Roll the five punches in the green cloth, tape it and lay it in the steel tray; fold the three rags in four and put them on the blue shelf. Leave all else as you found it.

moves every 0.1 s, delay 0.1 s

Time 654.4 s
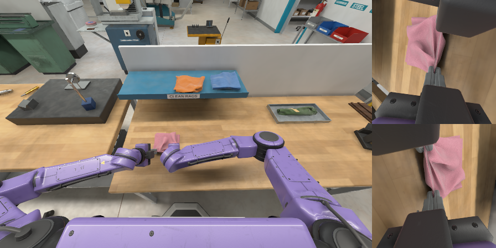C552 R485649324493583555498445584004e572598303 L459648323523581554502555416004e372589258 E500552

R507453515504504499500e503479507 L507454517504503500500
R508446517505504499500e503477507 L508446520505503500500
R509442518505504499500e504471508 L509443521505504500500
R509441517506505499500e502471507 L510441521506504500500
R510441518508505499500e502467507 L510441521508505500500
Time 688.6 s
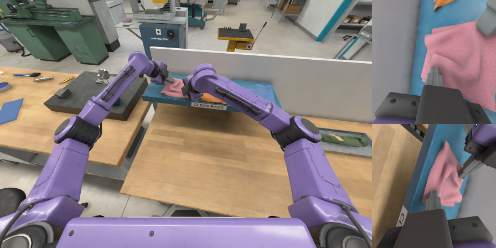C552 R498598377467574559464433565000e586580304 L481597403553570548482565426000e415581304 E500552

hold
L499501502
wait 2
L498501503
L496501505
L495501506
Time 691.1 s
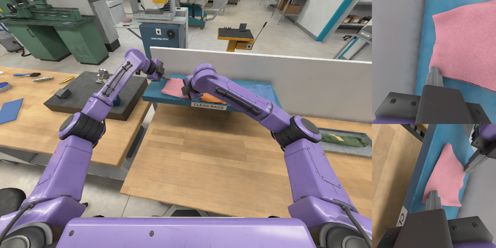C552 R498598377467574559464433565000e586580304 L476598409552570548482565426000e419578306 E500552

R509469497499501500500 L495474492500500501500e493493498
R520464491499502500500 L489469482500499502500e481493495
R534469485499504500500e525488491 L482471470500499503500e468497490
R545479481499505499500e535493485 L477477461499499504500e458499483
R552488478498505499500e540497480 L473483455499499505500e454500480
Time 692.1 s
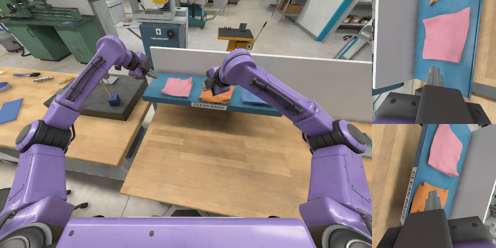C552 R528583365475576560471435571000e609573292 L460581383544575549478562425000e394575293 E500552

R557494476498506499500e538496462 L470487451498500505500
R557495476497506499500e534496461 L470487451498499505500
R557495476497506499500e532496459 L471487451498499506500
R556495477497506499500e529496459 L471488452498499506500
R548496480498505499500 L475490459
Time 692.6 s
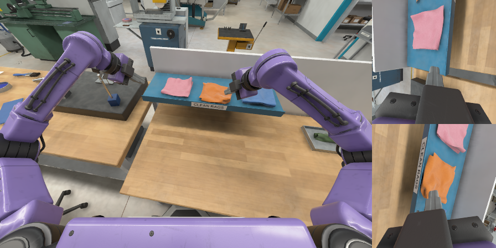C552 R548581357479578559476437574000e622572276 L450577367538579549475559424000e381572280 E500552

R538497484498504499500 L481492468499500504500
R524498490 L488495480499500502500
hold
R505500499
L499500499
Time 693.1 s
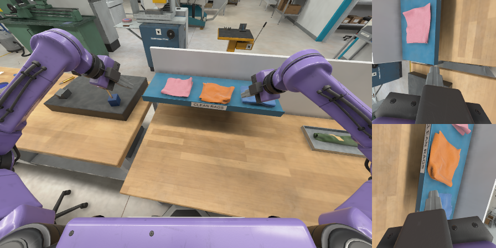C552 R560580352482579559478439576000e627571269 L443574357535580548473558423000e377571274 E500552

hold
hold
hold
hold
R505498494499501499540 L499499497499500501540
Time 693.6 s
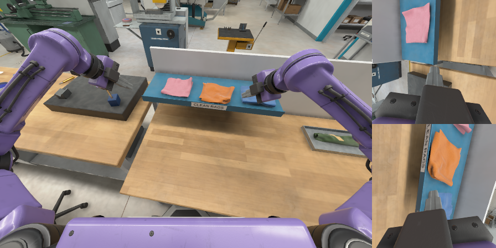C552 R560580352483579559478439576000e627571268 L443574356535581548473558423000e377571274 E500552

R512496487497502499540 L498498492498500501540
R520494478495504498540 L496497487497499502540
R527492471493505498540 L494496482496499503540
R530490466492505498500 L493496479495499503538
R532490464491506498500 L492496479495499503500
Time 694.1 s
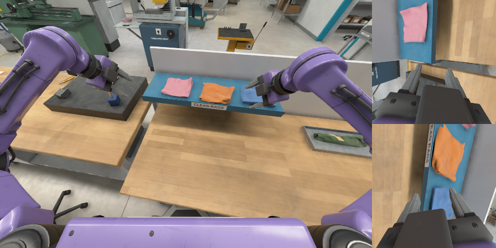C552 R566579345486582555480443580080e630569262 L442573352533583545472554421080e376569272 E500552

R532490464490506498500 L492496479495499503500
R532490465490506498500 L493496479495499503500
R527491470491505498500 L494496482496499503500
R521493476493504498500 L495497486496500502500
R514496485
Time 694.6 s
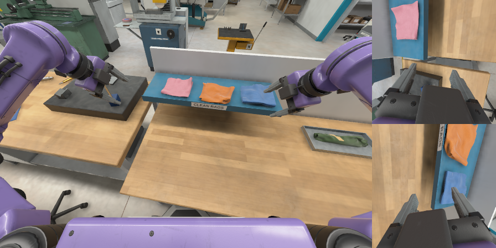C552 R579574331493589546486454588080e632567253 L439572344529587541472548417080e374567269 E500552

L498500496498500501500
R503500497
hold
hold
hold
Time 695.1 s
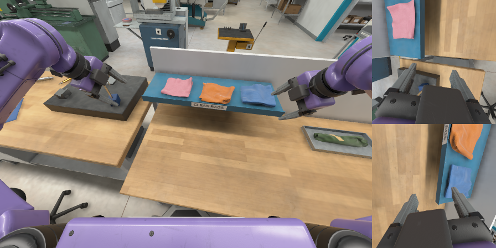C552 R581574329494590544486456589080e633567251 L439572343528588539471546416080e374566269 E500552

hold
hold
hold
hold
hold
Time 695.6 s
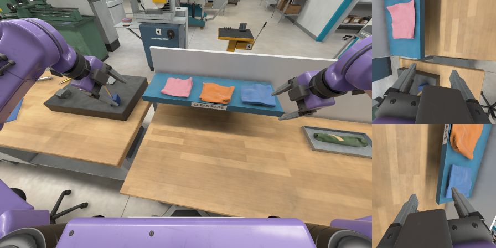C552 R581574329494590544486456589080e633567251 L439572343528588539471546416080e374566269 E500552

hold
hold
hold
hold
hold
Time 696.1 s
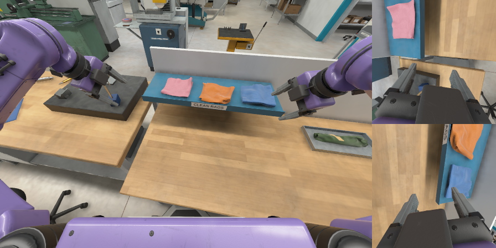C552 R581574329494590544486456589080e633567251 L439572343528588539471546416080e374566269 E500552

done
